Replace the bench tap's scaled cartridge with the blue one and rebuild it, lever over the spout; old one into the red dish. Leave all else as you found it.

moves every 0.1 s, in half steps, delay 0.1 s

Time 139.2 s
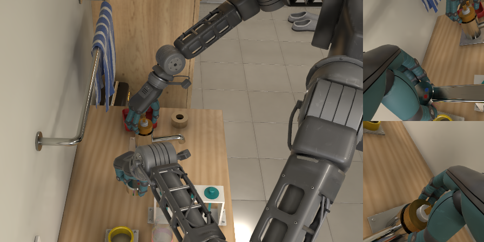C543 R482762522500600501428501431054t516512625i524581626m507581625r490540566e570672571 L481739442500600500563500422036t516480624i524429625m506430625r490457556e538684343

R500500498500438500500t499502500i500498500m500498500e497554460
R500502500500426498500t499505500i500495500m500495500
R500500500500410500500
R498496499500426500500t500505500i500495500m500501500
R502500500500460500500t501500500i499499500m500502500
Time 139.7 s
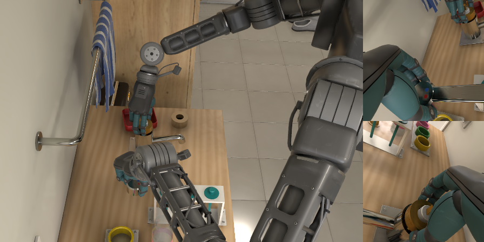C543 R482762522500600500486500401047t515516625i524578626m506577625r490540566e562679556 L480739442500600500563500422036t516480624i524429625m506430625r490457556e538684343

R502500501500486500500t500507499i499497499m500497499
Rt500515498i499494499m500491499r500500497
R498500500502526500500t501522495i499489498m499488497
R498502500502568500500r500500497
R500500502500586500500t501523495i499489498m500489497r500500497
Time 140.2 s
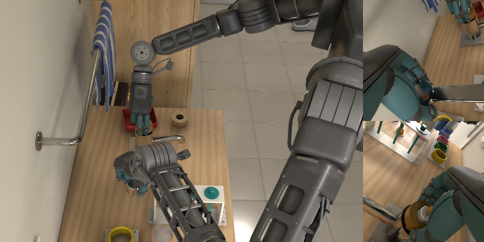C543 R482762522500600501484501401044t515518624i524576625m506577625r490540563e565680560 L481739442500600500563500422036t516480624i524429625m506430625r490457556e538684343

R500500502500580502500t501522495m500489498e551490560
R499500502500572502500i499488498r500500497
R500500502500568502500r500501497
R500500502498562500500
R500500500498558500500r500501497e518502514
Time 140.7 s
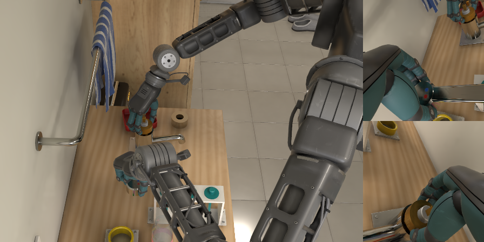C543 R482762522500600501425501434043t515519624i525576625m506577625r490541559e574676571 L481739442500600500563500422036t516480624i524429625m506430625r490457556e538684343

R500500500500560500500
R502500500500566500500
R500500500500570500500r500501499
R500500500500576500500
R500500500502588500500 L500500500
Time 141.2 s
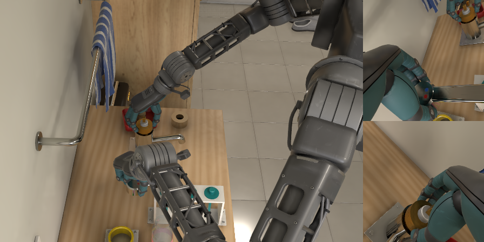C543 R482762522500600500401500484043t514519624i525576625m506577625r490542556e580685569 L481739442500600500563500422036t516480624i524429625m506430625r490457556e538684343

R500500500502600500500e499554443
R500500500500606500500
R500500502500606500500
R500500502502606500500e460528411
R500500502502606500500
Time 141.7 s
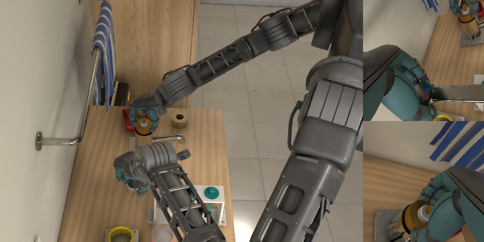C543 R482762522500600499426500567043t515519624i525576625m506577625r490542556e576697551 L481739442500600500563500422036t516480624i524429625m506430625r490457556e538684343

R500500502502606500500
R500498502502606500500e442494401
R500500500502604500500e430470412
R500500500502592500500t501514498i498493499m500493498e429450433
R502498501500556500500t500503500i500498500m500498500
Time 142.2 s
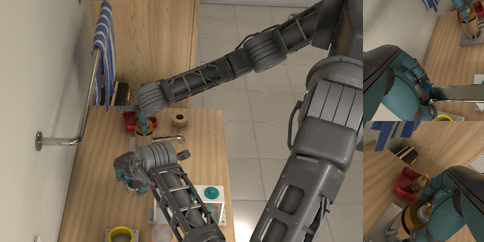C543 R482762522500600500510500599043t515518624i525576625m506577625r490542556e560693528 L481739442500600500563500422036t516480624i524429625m506430625r490457556e538684343

R502498501500524500500t500498500i500502500m500501500e479478489
R502500501500508500500t500497500i500504500m500504500
R500500500500492500500t500496500i500505500m500505500
R498500500500452500500i500503500m500503500
R500500502500414500500r500499502
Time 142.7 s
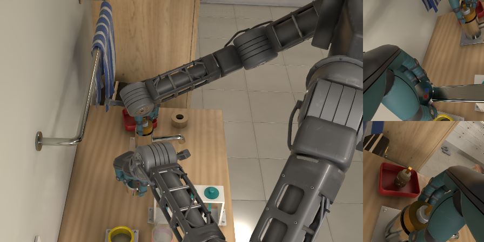C543 R482762522500600500523500597052t515514625i525580625m506581626r490542556e560692530 L480739442500600500563500422036t516480624i524429625m506430625r490457556e538684343

R502502501500398498500i499500500r500499505e551514603
R502502500500396498500r500499505
R500500498500394500500r500499506
R502500500498394500500r500499505e545476596
R502500500498396499500r500499504
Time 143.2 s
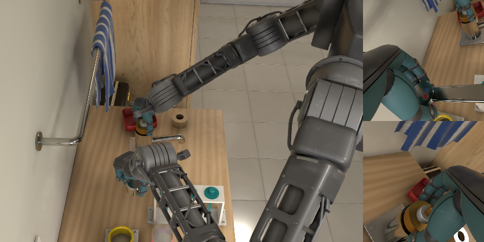C543 R482762522500600501436499577054t515512625i524581625m506581626r490541563e572691555 L481739442500600500563500422036t516480624i524429625m506430625r490457556e538684343

R498498500498396499500
R498500500498394500500t500501500r500500501e521454569
R499500502498398500500
R499498502498412500500
R498498500498422500500
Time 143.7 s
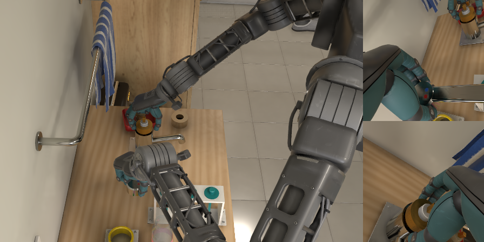C543 R482762522501600501400501496053t515513625i524581625m506581626r490540566e577680571 L481739442500600500563500422036t516480624i524429625m506430625r490457556e538684343

R496498501498432500500e467438516
R495498503498442500500
R495498503498452500500
R499498502500456498500
R499498502500456500500
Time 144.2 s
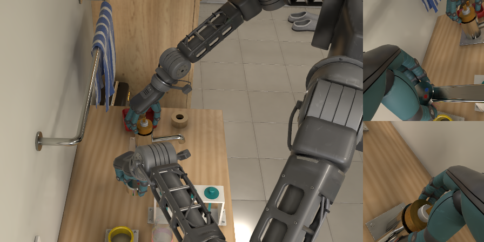C543 R482762522500600500417500445053t515513625i524581625m506581626r490540566e569668572 L481739442500600500563500422036t516480624i524429625m506430625r490457556e538684343

R500500500500466500500
hold
hold
hold
R500500498500474500500e505530486
